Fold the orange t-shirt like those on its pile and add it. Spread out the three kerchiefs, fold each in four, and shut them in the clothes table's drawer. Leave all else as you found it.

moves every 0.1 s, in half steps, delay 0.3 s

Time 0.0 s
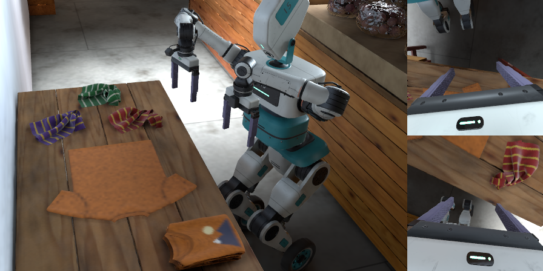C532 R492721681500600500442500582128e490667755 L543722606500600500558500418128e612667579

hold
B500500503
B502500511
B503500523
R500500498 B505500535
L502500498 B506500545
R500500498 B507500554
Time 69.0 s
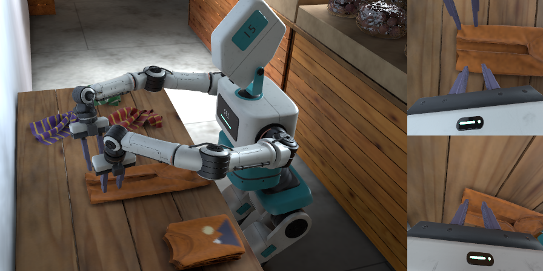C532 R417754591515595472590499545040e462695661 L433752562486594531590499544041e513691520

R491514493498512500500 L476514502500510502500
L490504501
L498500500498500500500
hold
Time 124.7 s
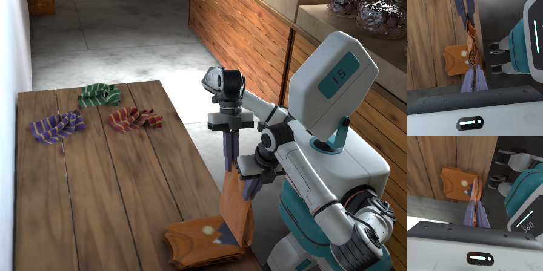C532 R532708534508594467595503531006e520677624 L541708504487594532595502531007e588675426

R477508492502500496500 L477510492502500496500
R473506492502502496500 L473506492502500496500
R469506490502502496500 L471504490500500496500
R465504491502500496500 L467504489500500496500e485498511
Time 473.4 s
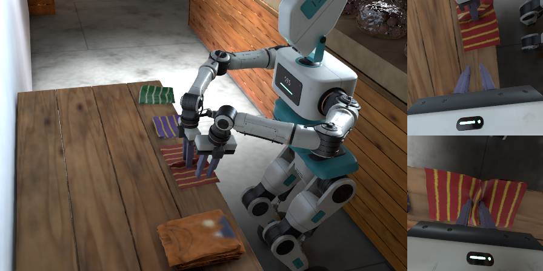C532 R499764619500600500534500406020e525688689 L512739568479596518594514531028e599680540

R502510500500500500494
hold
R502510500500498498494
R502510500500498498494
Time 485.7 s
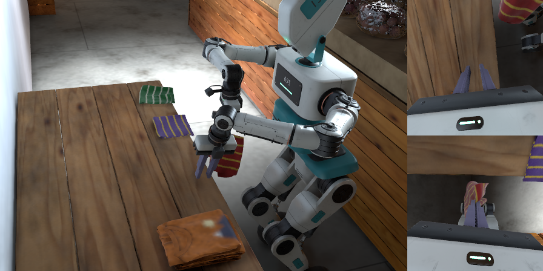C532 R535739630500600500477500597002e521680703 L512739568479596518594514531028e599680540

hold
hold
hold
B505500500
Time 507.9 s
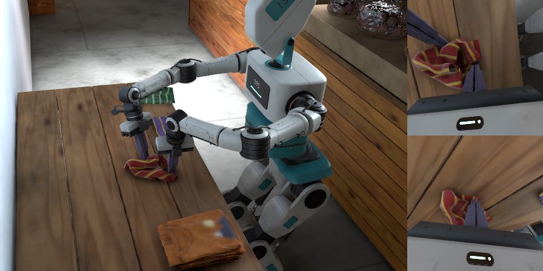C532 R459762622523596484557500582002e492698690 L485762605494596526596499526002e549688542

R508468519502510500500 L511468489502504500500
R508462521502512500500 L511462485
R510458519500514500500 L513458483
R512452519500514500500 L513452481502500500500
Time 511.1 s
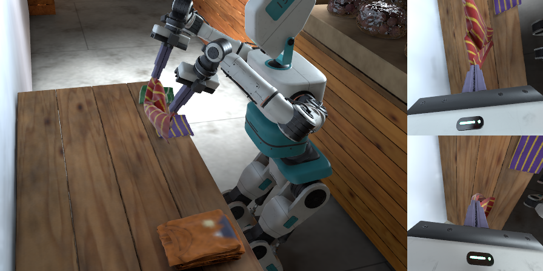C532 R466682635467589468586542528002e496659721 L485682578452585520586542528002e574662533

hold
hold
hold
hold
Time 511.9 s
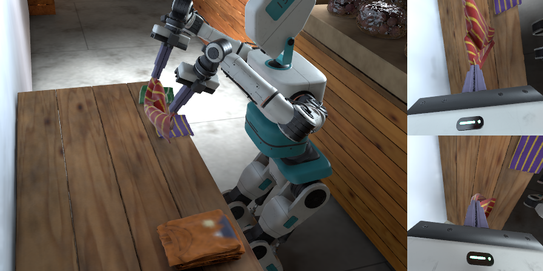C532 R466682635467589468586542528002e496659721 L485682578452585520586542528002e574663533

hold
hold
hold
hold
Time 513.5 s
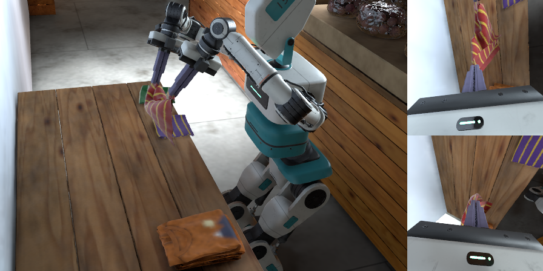C532 R466690636478584451587539529002e494671733 L484666582446584503581551527002e571651541

R503548492479490488500 L492454521484490505500
R501552490479490488500 L492454525483490507500
R501550492481492489500 L492458527485490507500
R502532496487496493500 L495476514490494503500
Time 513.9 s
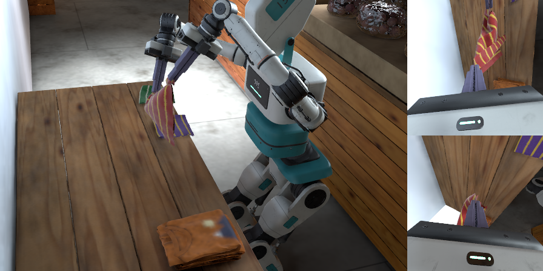C532 R467698635487579440588537529002e494679739 L483657585443582491578557526002e568644548

hold
L500500498
hold
hold
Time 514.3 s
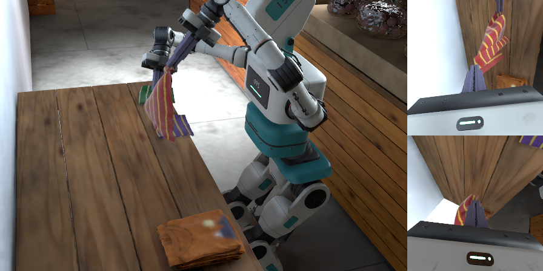C532 R467707634495572431589534529002e494690744 L481650590442579481575561525002e566637558

R500502500500500500528
hold
R500500500
hold
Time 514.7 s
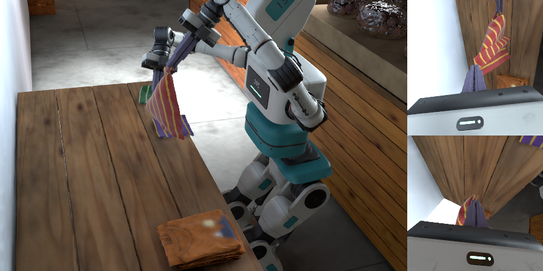C532 R467707634495572431589534529002e494690744 L481650590442579481575561525002e566637558

hold
hold
hold
hold
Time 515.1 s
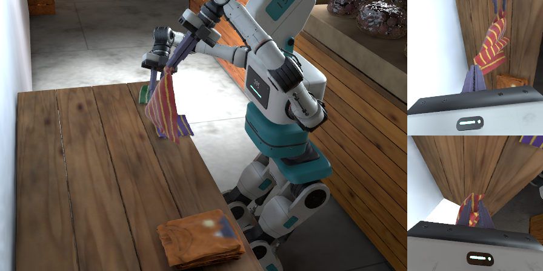C532 R467707634495572431589534529030e494690744 L481650590442579481575561525002e566637558

hold
R497492514496496496512
R496486530489494491522
R495488539485494489500
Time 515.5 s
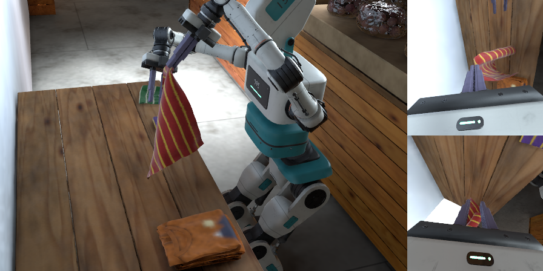C532 R467707634495572431589534529030e494690744 L481650590442579481575561525002e566637558

R499492536483494487526
R503496534481492483500
R505500534479492484500
R504502522485496489500
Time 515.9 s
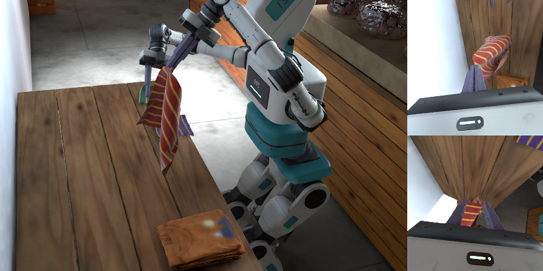C532 R466704641504565424590530530056e498694751 L481650590442579481575561525002e566637558

hold
hold
hold
hold
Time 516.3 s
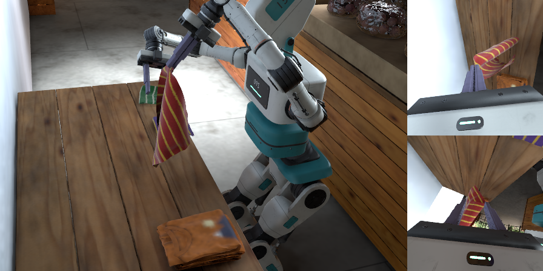C532 R467704646512555418592526530056e500698755 L481650590442579481575561525002e566637558

hold
hold
hold
hold
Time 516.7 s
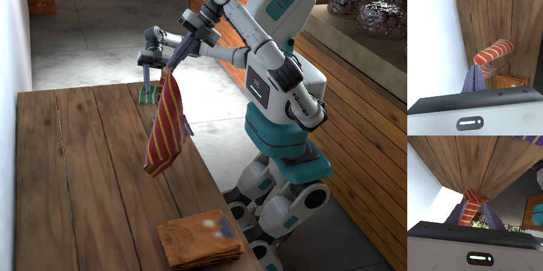C532 R467704646512556418592526530056e500698755 L481650590442579481575561525002e566637558

hold
hold
hold
hold
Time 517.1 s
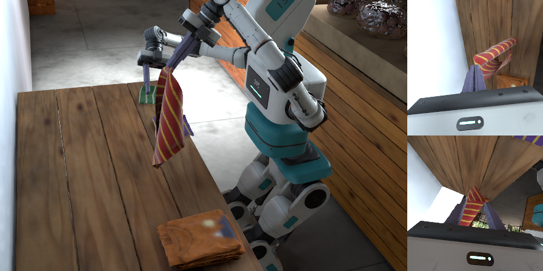C532 R467704646512556418592526530056e500698755 L481650590442579481575561525002e566637558

hold
hold
hold
hold
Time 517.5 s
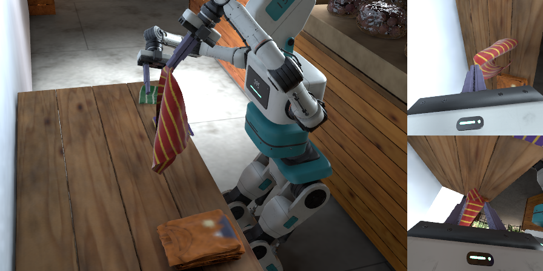C532 R467704646512556418592526530056e500698755 L481650590442579481575561525002e566637558

hold
hold
hold
hold
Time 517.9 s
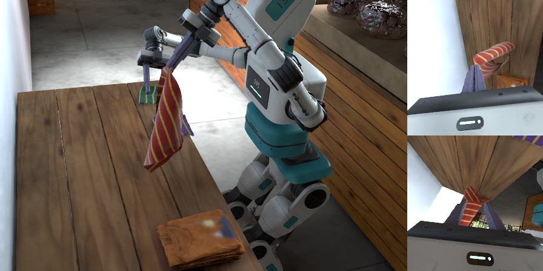C532 R467704646512556418592526530056e500698755 L481650590442579481575561525002e566637558

hold
hold
hold
hold
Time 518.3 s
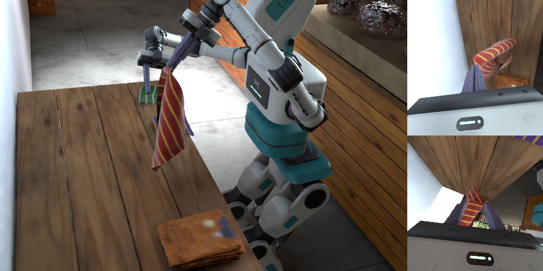C532 R467704646512556418592526530056e500698755 L481650590442579481575561525002e566637558

hold
hold
hold
hold
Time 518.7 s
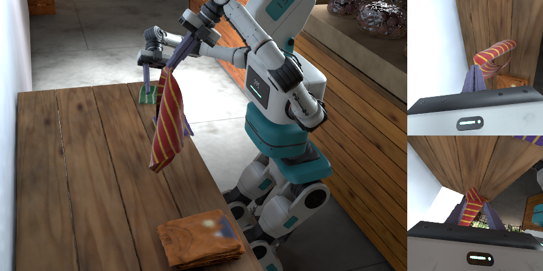C532 R467704646512556418592526530056e500698755 L481650590442579481575561525002e566637558

hold
hold
hold
hold
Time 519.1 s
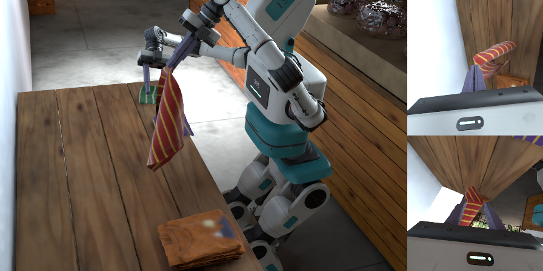C532 R467704646512556418592526530056e500698755 L481650590442579481575561525002e566637558

hold
hold
hold
hold
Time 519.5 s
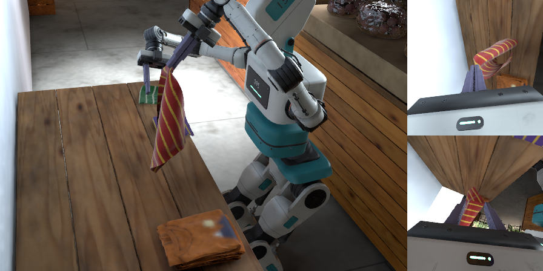C532 R467704646512556418592526530056e500698755 L481650590442579481575561525002e566637558

hold
hold
hold
hold
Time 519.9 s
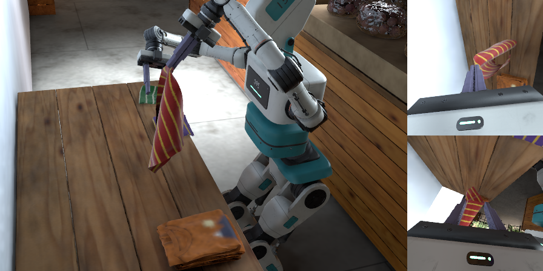C532 R467704646512556418592526530056e500698755 L481650590442579481575561525002e566637558

hold
hold
hold
hold
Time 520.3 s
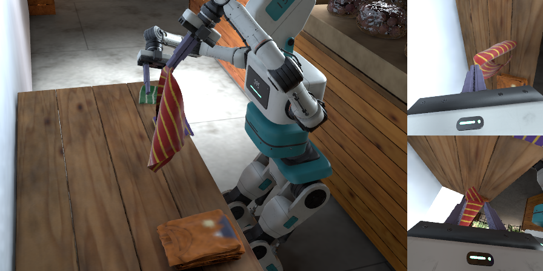C532 R467704646512556418592526530056e500698755 L481650590442579481575561525002e566637558

hold
hold
hold
hold
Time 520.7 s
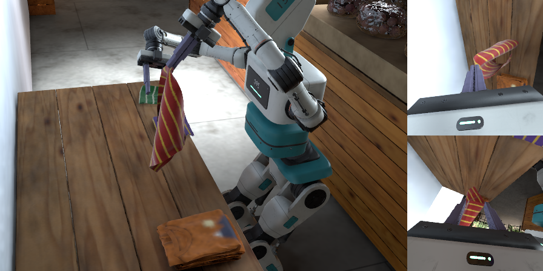C532 R467704646512556418592526530056e500698755 L481650590442579481575561525002e566637558

hold
hold
hold
hold
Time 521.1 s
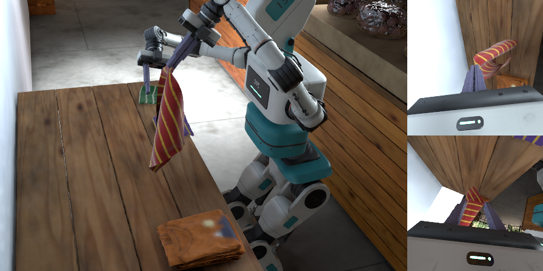C532 R467704646512556418592526530056e500698755 L481650590442579481575561525002e566637558

hold
hold
hold
R502500498 L498498502500502502500
L498498502500506502500
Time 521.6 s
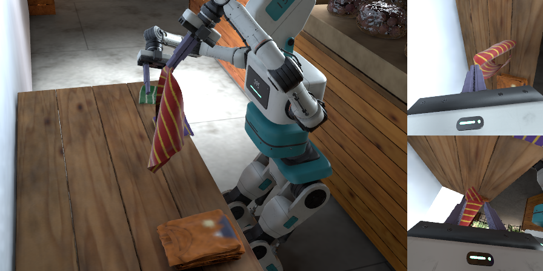C532 R467704646512556418592526530056e500698755 L481650590442579481575561525002e566637558

R504502496 L500500502500508500500
R504502494 L500502502500512500500
R503502492500500498500 L500500502500514500500
R505500492 L500500500500516500500
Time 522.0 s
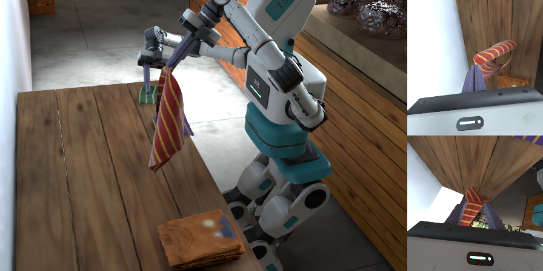C532 R467704645512556418592526530056e500698755 L481650590441579483575562523002e566638557

R505500492 L498500502500516500500
R505502490498498498500 L498500502500518500500
R507502487 L500500502500522500500
R507502487500500498500 L500500502500524500500
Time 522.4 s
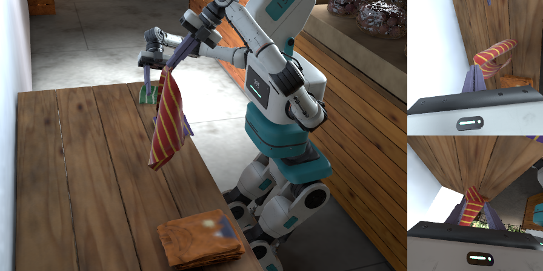C532 R468704644512556418592525530056e500698754 L481650590439579489577562514002e567640554

R507500487500500498500 L500500502500524500500
R507500485 L498500502500524500500
R507502485500500498497 L498500502500526500500
R509502485500500496500 L498500502500528500500
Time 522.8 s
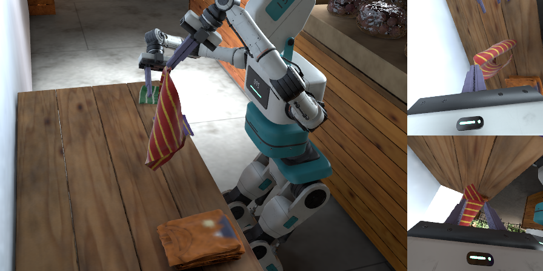C532 R470705641513555417592524531056e499699753 L481650591438579499579562501002e567643550

R509502485 L498500504500528500500
R509502483498500498500 L498500504500530500500
R509502483498500496500 L498498504500530500500
R509502483 L500500502500530500500
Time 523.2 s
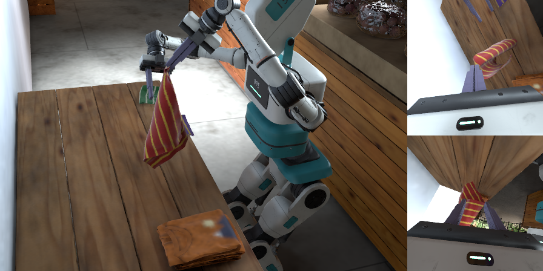C532 R471705638515554417593522531055e498699751 L481650591439579512577562485002e566646547

R509502483500500498500 L500500504500530500500
R509502483500500498500 L498502502500530500500
R509502483498498496500 L498500504500530500500
R509502485 L498500504500530500500
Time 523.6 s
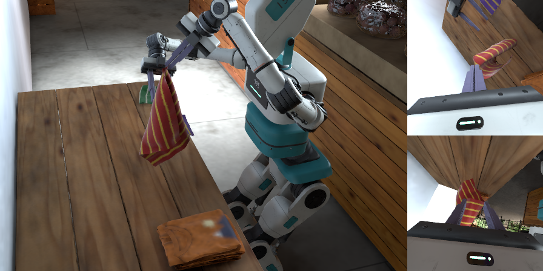C532 R473706634516553417593521531053e497700750 L481650592444579525572562468002e564649546

R509502485500500498500 L498500504500530500500
R509502483500500498500 L500502504500530500500
R509502483500500496500 L500500502500528500500
R507504485 L498500502500528500500
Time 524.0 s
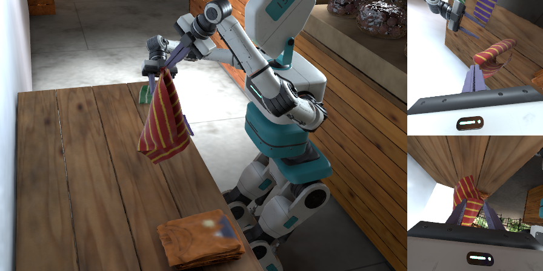C532 R475706631517552416593519531053e496700747 L480650593451579538562562452002e561652547

R507502485498500498500 L498500504500528500500
R507500485498500498500 L498500504500526500500
R509502487500500498497 L500500502498524500500
R507502487500500498500 L500500502498522500500
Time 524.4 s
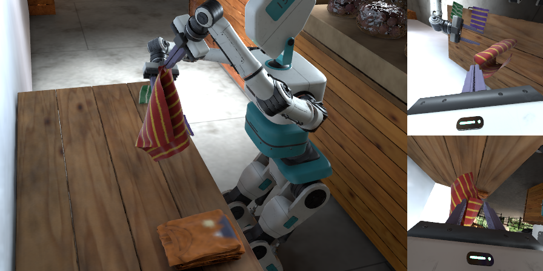C532 R477706627518552416593517531053e495701746 L480650593459579546552562441002e558652549

R505500488 L498500502500520500500
R505502490500500498500 L498500502500518500500
R505502492 L500500502500518500500
R505502492498500498500 L500498502500516500500
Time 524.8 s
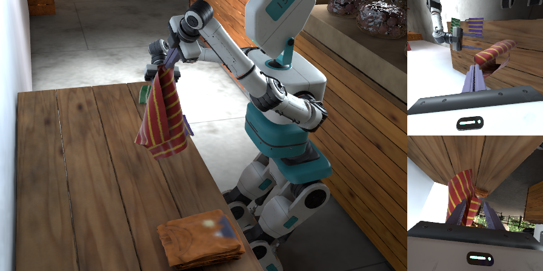C532 R479707624519551416594516531050e495701744 L480650594470579554539562431002e552651556

R505500492 L498500502498514500500
R504500494e498494496 L498500502498512500500
R502500496e498492498 L500500502500508500500e498488520
R502500498500500498500 L500500500500506500500e505488514
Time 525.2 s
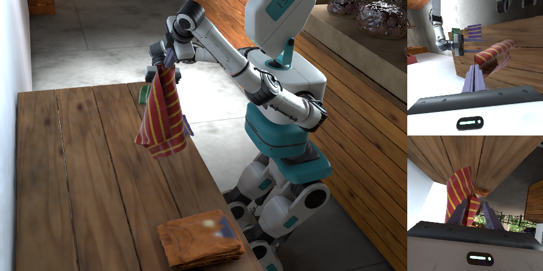C532 R480707622520550416594515531050e494702743 L480650594477579557530562427002e549649563

L500500498e503490510
Le500496506
hold
hold
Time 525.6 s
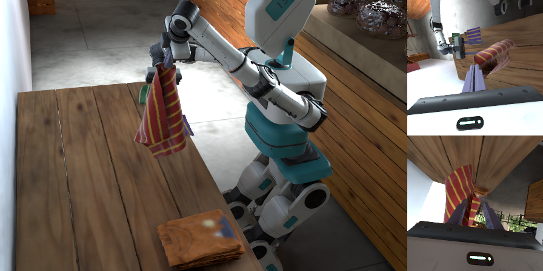C532 R480707621520550416594514531050e494701743 L480650594480579558525562425002e549647566

hold
hold
hold
hold
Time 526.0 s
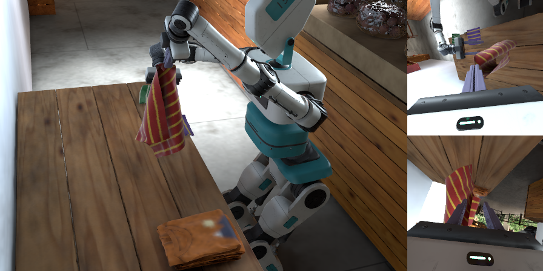C532 R480707621520550416594514531050e494701743 L480650594481579558525562425002e549646567

hold
hold
hold
hold
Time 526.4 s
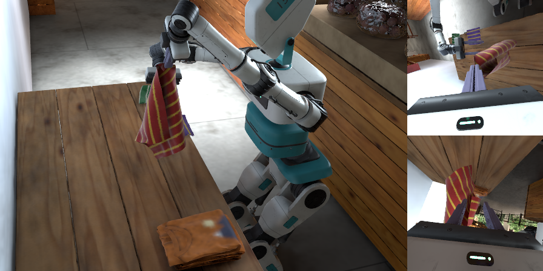C532 R480707621520550416594514531050e494701743 L480650594481579558525561425002e549646567

hold
hold
hold
hold
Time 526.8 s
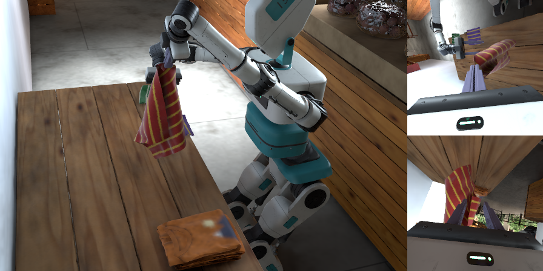C532 R480707621520550416594514531050e494701743 L480650594481579558525561425002e549646567

hold
hold
hold
hold
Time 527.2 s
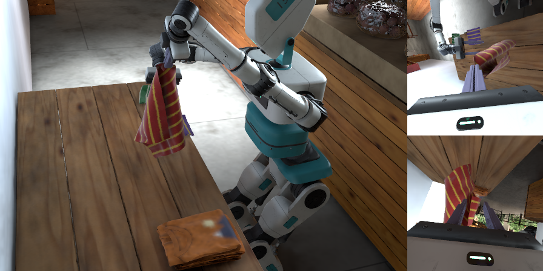C532 R480707621520550416594514531050e494701743 L480650594481579558525561425002e549646567

hold
hold
hold
hold
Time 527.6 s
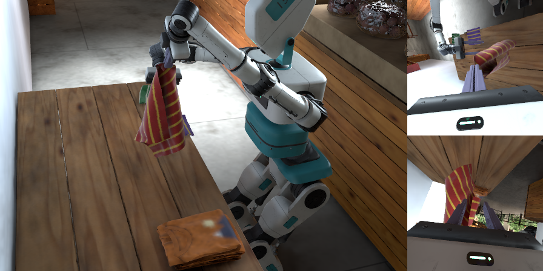C532 R480707621520550416594514531050e494701743 L480650594481579558525562425002e549646567

hold
hold
hold
hold
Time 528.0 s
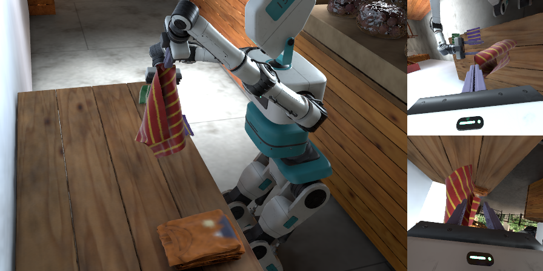C532 R480707621520550416594514531050e494701743 L480650594481579558525561425002e549646567

hold
hold
hold
hold
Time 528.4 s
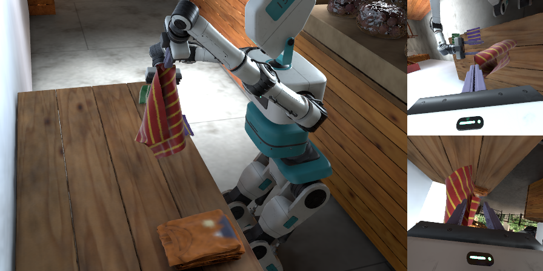C532 R480707621520550416594514531050e494701743 L480650594481579558525561425002e549646567

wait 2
R497502482502488494500
R495504464503478488500
R497506458503474486500
R501506464503474488500
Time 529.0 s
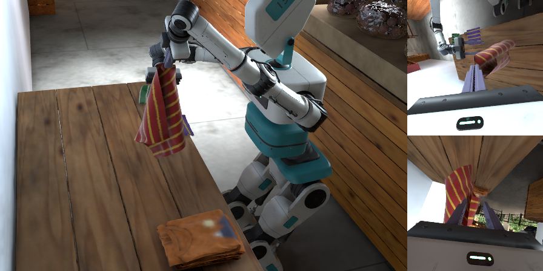C532 R480707620524550417593512534050e493701740 L480650595481579558525561425002e549646567

R508504471501478490500
R514506475501484492500
R514508477502492496500
R514508477
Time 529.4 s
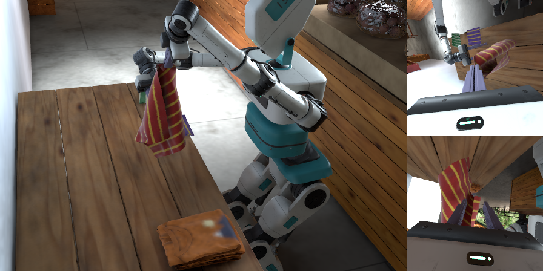C532 R480708612545548424586502552050e489701723 L480650594481579558525561425002e549646567

R514508477
R512510477
R512510477
R514512477
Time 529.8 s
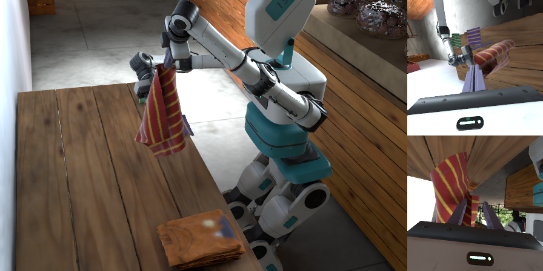C532 R484710607548547426583500555050e489702717 L480650594481579558525561425002e549646567

R514512477
R515510481
R509506487
hold
